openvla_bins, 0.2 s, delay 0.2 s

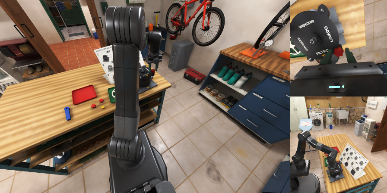R 63 -209 764, 0 67 74, 94 -25 23, 44. Base. Camera 586, 0 -67 -74

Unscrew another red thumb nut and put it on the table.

127 128 128 127 129 127 1 128 128 128
